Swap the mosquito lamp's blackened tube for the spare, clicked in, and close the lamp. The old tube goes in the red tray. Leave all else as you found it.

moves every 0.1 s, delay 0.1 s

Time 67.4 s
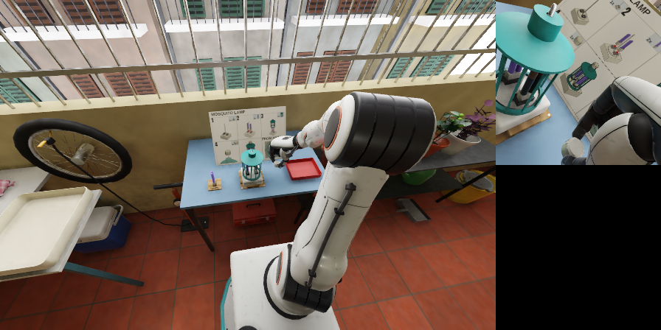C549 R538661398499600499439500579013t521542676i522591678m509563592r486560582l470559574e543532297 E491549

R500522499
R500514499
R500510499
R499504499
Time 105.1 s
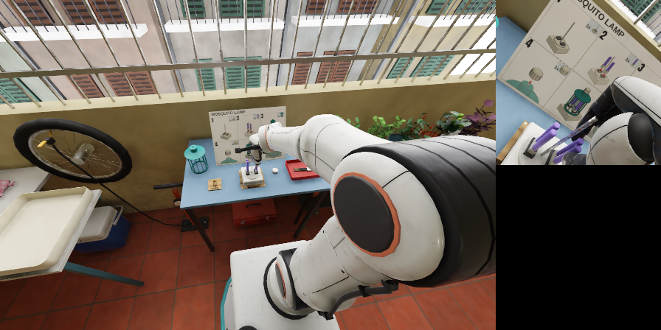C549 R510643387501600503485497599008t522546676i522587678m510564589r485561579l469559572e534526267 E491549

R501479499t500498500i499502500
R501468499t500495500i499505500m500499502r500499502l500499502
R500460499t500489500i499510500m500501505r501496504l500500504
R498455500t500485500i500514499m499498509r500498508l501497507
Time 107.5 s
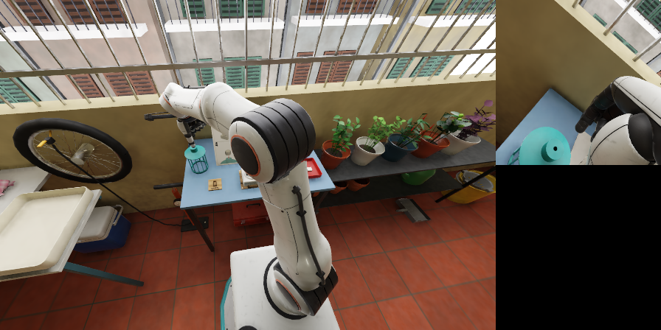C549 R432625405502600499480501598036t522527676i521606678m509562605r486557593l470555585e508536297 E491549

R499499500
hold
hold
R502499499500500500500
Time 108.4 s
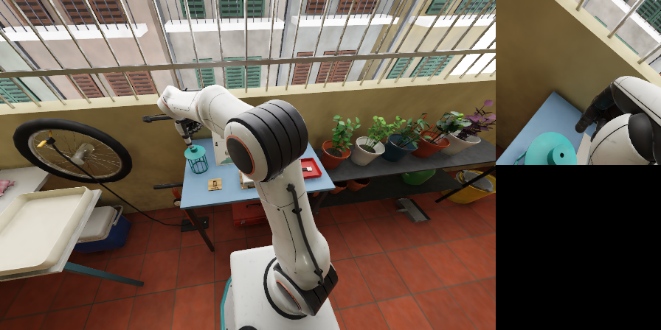C549 R430628406500600500479500598036t522527676i521606678m509562605r486557593l470555585e507537299 E491549

R501523498
R501518499
R501511499
R502505499
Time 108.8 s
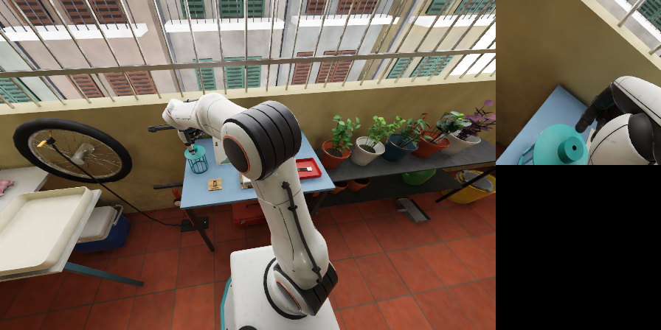C549 R430638406500600500479500598036t522527676i521606678m509562605r486557593l470555585e505538301 E491549

hold
R501498499
hold
hold
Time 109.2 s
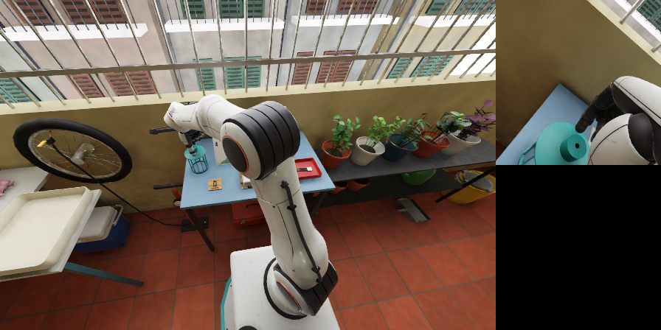C549 R430639406500600500479500598036t522527676i521606678m509562605r486557593l470555585e505538301 E491549

hold
R502498499
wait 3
Rt500503500i500498500
Rt500509500i500493500
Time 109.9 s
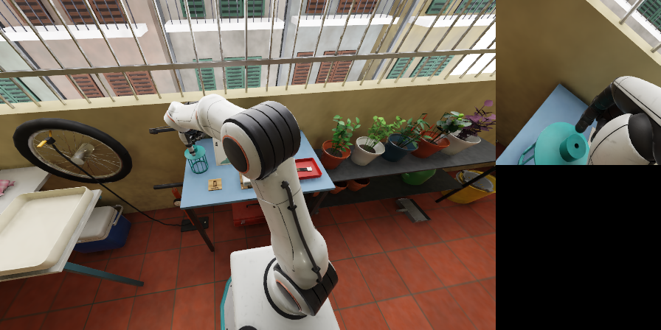C549 R430639406500600500479500598036t522527676i521606678m509562605r486557593l470555585e505538301 E491549

Rt500512500i500489500
Rt500511500i500489500
Rt500510500i500489500
Rt500501500i500498500
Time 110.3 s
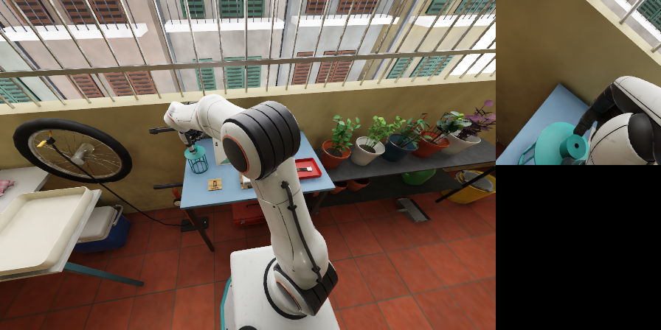C549 R430639406500600500479500598017t522540676i522595678m509562605r486557593l470555585e505538301 E491549

Rt500506498i501494498m500500497r500500498l500501498
Rt501513496i502487496m500499495r500500496l501500496
Rt501517495i502484495m500500495r500500496l501501496
R501498499m500500495r500500496l501501496
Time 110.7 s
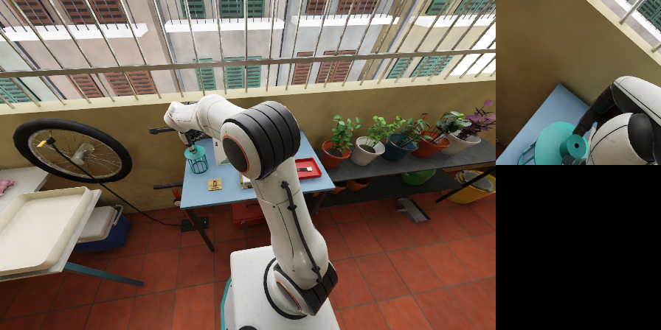C549 R430639406500600500479500598013t522542676i522592677m509561601r486557590l470556582e505538301 E491549

R501496499t502516496i502484496m500500496r500500496l501501496
R501493499m500500496r500501496
R501489499m500500496r500501496l500501497
R501488499m500500496r500501496l500501497
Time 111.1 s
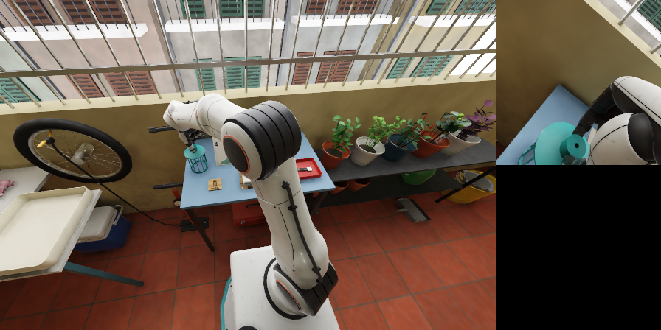C549 R430638405500600500479500598013t521542676i522592677m509562596r486558585l470557577e505538300 E491549

R501488499m500500496r499501496l500501497
R502492499m500501496r499501497l500501497
hold
Rm500502498r500502498l500501498
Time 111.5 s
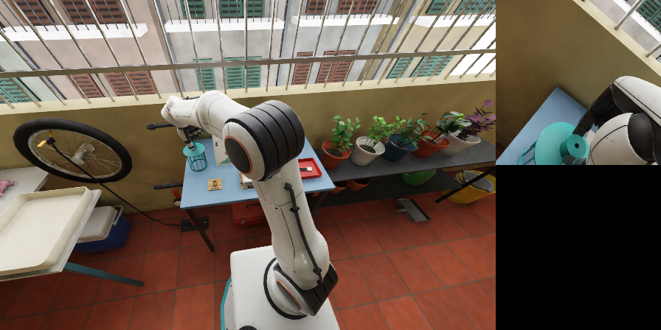C549 R430634405500600500479500598013t521542676i522592677m509563591r486559581l469559573e506537299 E491549

hold
R501497499
R502488499
R503477499
R508465498
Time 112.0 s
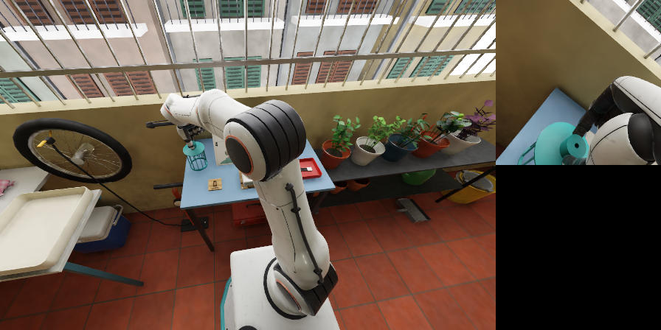C549 R430631405500600500479500598014t521542676i522592677m509564589r486560580l469559572e507537299 E491549

R514458496
R523456494500501500500
R531459491499502500500
R537465489499503500500
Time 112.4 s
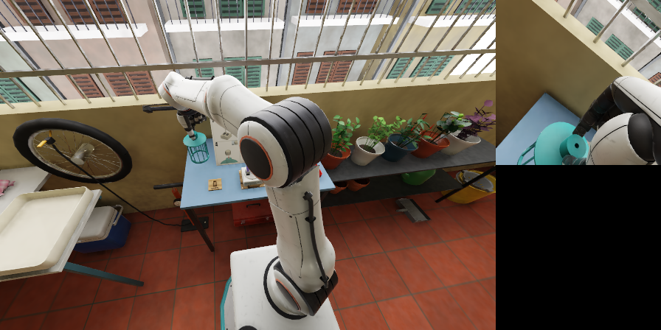C549 R437614404500600501480499598014t521542676i522592677m509564589r486560580l469559572e512533294 E491549

R540469489500504500500
R542471489499504499500
R543472489499503499500
R544472488499503499500
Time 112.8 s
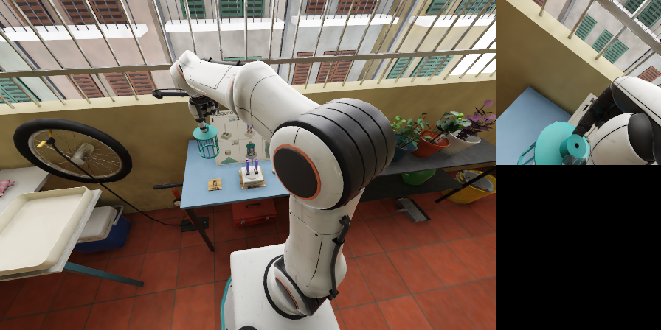C549 R454600399499600500486500599014t521542676i522592678m509564589r486560580l469559572e522528284 E491549

R544472488499503499500
R544471489500503499500
R544472488499504499500
R543472488499504499500
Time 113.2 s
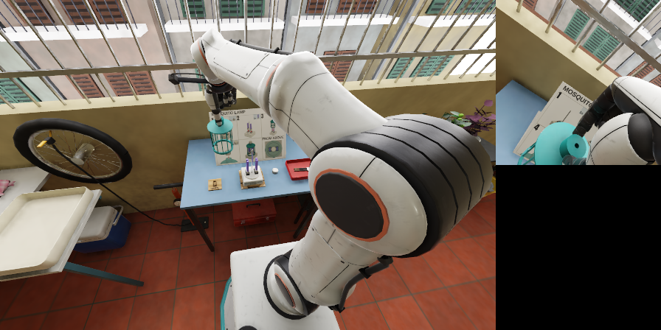C549 R475587394499600501491499600014t521542676i522592678m509564589r486560580l469559572e532526270 E491549

R543473489499503499500
R544475489499503499500
R545479488499504499500t504516496r499501500
R542496489499504499500
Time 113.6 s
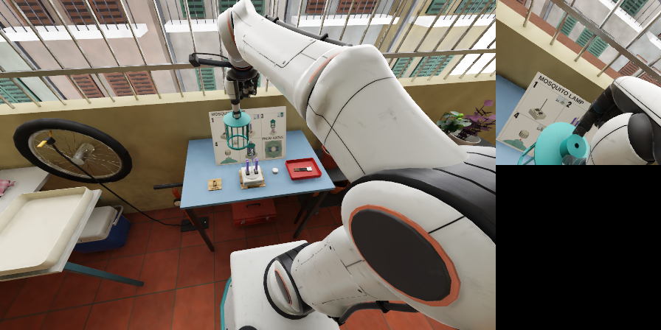C549 R491577390499600500495500600014t521542676i522592678m509564589r486560579l469559572e536526262 E491549

R537516490499503499500
R525535494
R512545497
R503550499
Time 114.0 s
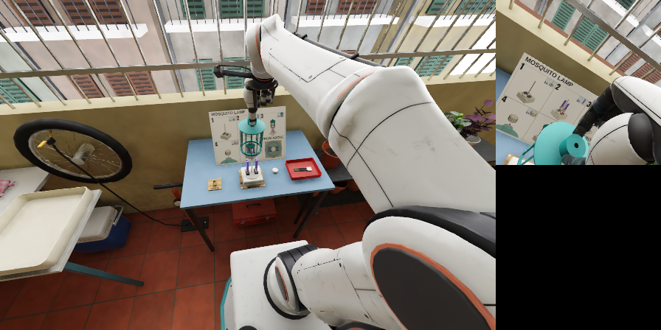C549 R504586387499600500498500600014t523542676i522592678m509564589r485561580l469559572e537527255 E491549

R501550500
R500544500
R500537499t501516496
R501529499
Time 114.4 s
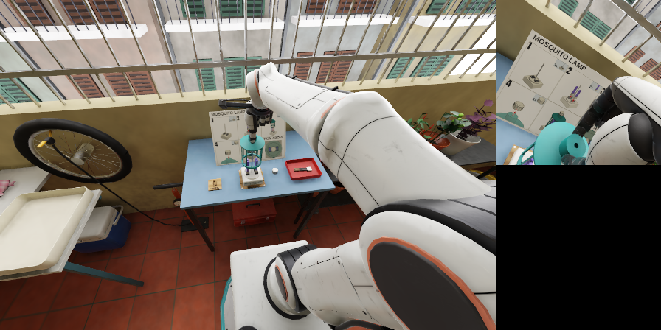C549 R505607387500600499499501600014t523542676i522592678m509564589r485561580l469559572e537527255 E491549

R501522499
R501519499
R500519499
R500520500
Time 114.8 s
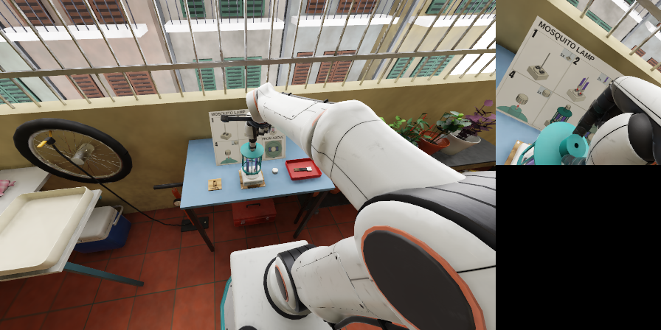C549 R505617386500600499499501600014t523542676i522592678m509564589r485561580l469559572e537526257 E491549

R500519500
R501516499
R501513499501500500500
R501511500
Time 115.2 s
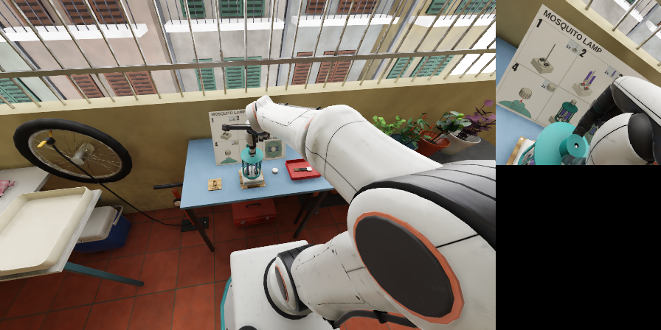C549 R505625386500600499499501600014t522542676i522592678m509564589r485561580l469559572e536526260 E491549

R500508500
hold
R501501499
hold
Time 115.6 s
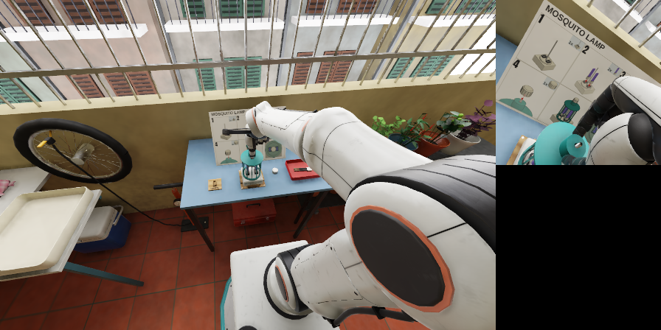C549 R505628386500600500499500600014t522542676i522591678m509564589r485561580l469559572e536526261 E491549

hold
R500499500t501512497i501488497
Rt500504499i500496499
Rt500499500i500501500
R501497500t500499500
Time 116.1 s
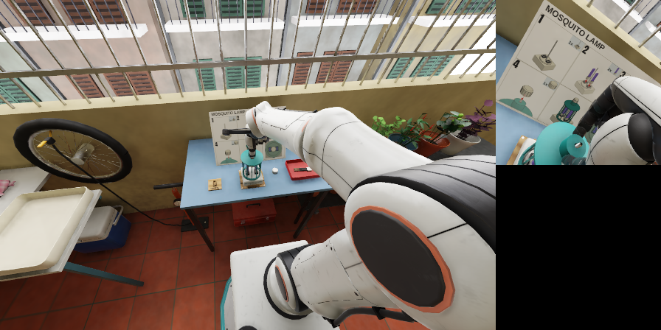C549 R505628386500600500499500600015t522542676i522592678m509564589r485561580l469559572e536526261 E491549

R501488499t500498500i500502500
R502480500t500498500i500502500
R508475502500497500500t500493500i500506500m500499502r500499502l500499502
R515478504500493500500t500490500i500509500m500499508r500500505
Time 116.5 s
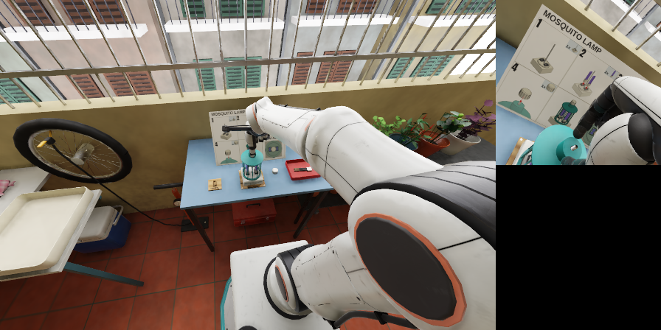C549 R505623387500600500499500600019t522539676i522594678m509564589r485561580l469559572e536526259 E491549

R518490505499490500500m500497511r500498505l501497507
R519503506499489500500m500498510r501496506l501498504
R519511506500490500500m499500507r500497506l501498507
R520512506500490500500t500499500i500501500m499501504r500498505l501499506
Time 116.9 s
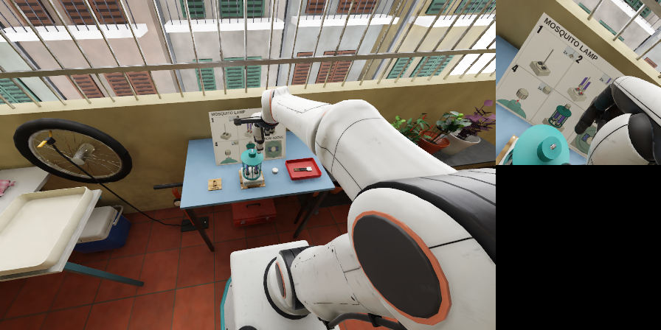C549 R512619389500600499485501599031t522530676i522603678m509561600r486558586l469556578e535526259 E491549

R521513506500489500500m500501503l501499505
R521514506500488500500t499499500m500500502r500500503
R520514506501488500500l500500501
R520514506501489500500r500501502
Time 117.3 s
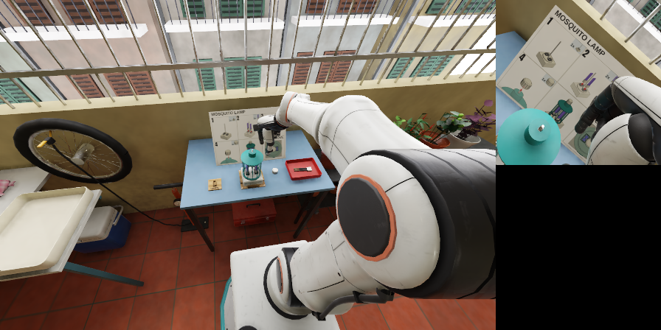C549 R521626392500600499466501594033t522529676i522604678m509562605r486556592l470555584e534526267 E491549

R520516505500487500500
R520519505500485500500
R519521506500484500500r500500501
R519524506500485500500
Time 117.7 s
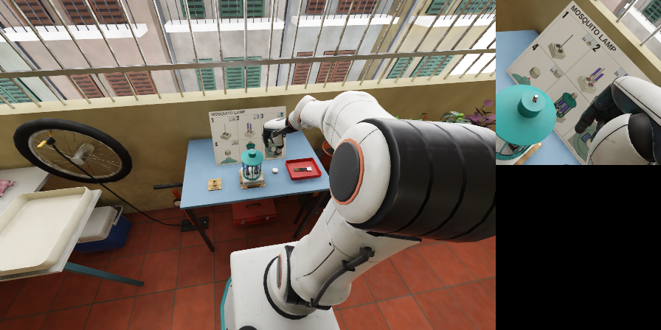C549 R528632394500600500450500587033t521529676i522604678m509562605r486557593l469555584e536526275 E491549

R518532505500492500500
R517540504
R512540502
R507537501501500499500
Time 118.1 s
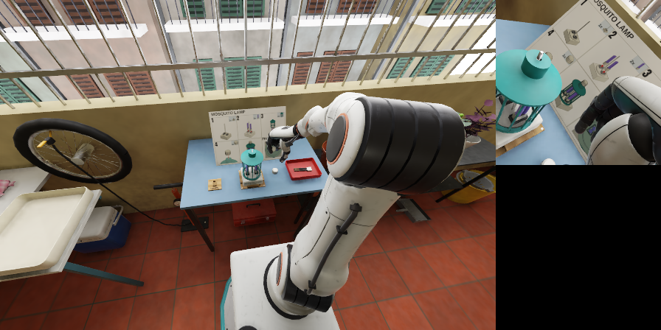C549 R536646397499600499439500579033t521529676i522604678m509562605r486557594l469555584e540529288 E491549

R503528500
R501519499
R500508498
R499502498
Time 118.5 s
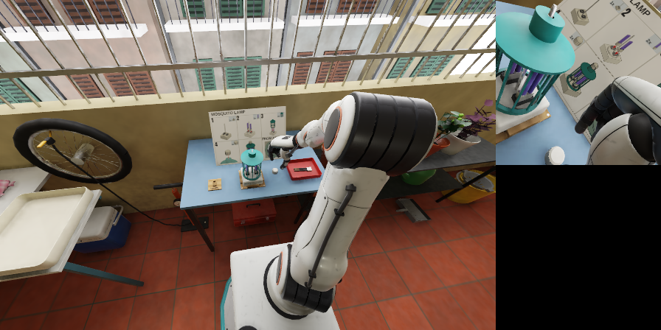C549 R538659398500600500439500579033t521529676i522604678m509562605r486557594l469555584e542531296 E491549

hold
R500499499500500500500
hold
R500501499
R499508499
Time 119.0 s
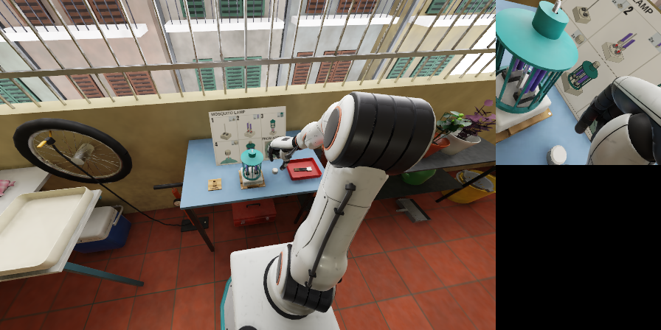C549 R538659398500600500439500579033t521529676i522604678m509562605r486557594l469555584e542531296 E491549

R498516499
R499522499
R499524499
R500520499
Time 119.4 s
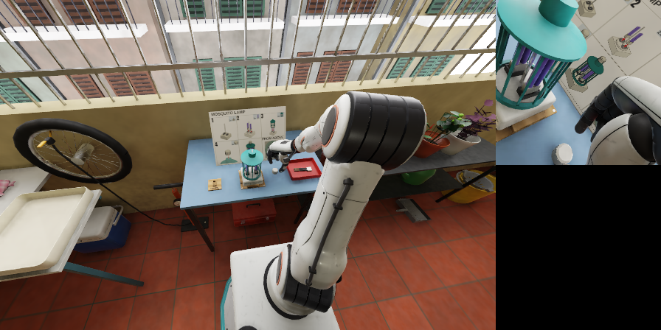C549 R537666397500600499439501579033t521529676i522604678m509562605r486557594l469555584e543533300 E491549

R500515499
R500507499
hold
R500499499
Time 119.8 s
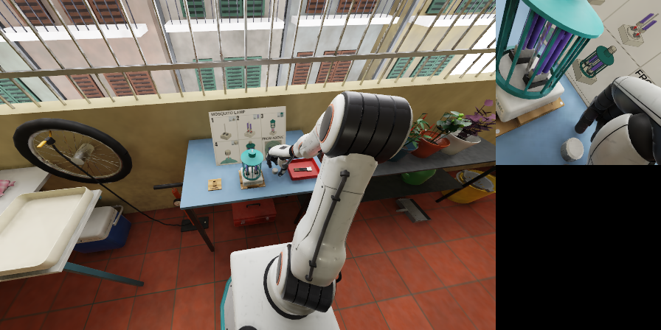C549 R537673397500600500439500579033t521529676i522604678m509562605r486557594l469555584e544535304 E491549

hold
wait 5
R499499499t500505500i499496500
Rt500511500i499490500
Rt500511500i500489500
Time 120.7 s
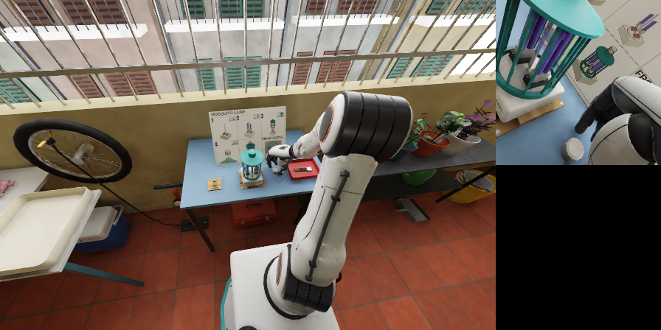C549 R537673397500600500439500579029t521531676i521603678m509562605r486557594l469555584e544535304 E491549

Rt500510500i500488500
Rt500509500i501490500
Rt500502499i500496499m500500499r500500499
Rt501506498i501492497m500500496r500501496l501501497
